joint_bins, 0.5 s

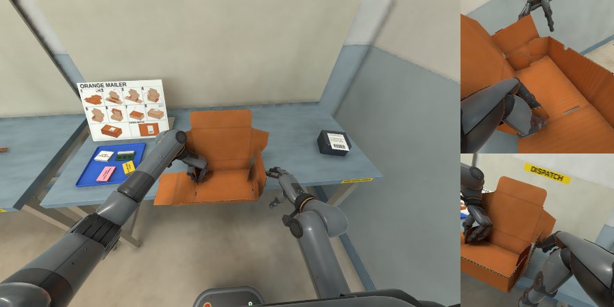R joints -33 8 -15 137 15 -40 7, 442 -176 956, 40 36 -84, 91 -3 42, 96, tips 17 -13 122, 29 105 124, 6 108 125, -18 107 121. L joints 35 22 -27 76 68 -87 -52, 558 99 876, -20 6 -98, -8 99 7, 0, tips 18 -30 123, 23 -43 122, 6 -44 122, -13 -47 121. Torso joints 741. Base. Camera 124 -7 1496, 68 -5 -73, -7 -100 0

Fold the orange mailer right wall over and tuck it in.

124 110 107 117 88 147 156 255 128 128 128 128 129 128 128 128 128 128 128 128 128 128 128 128 128 128 128 0 128 128 128 128 128 128 128 128 128 128 128 128 128 128 128 128
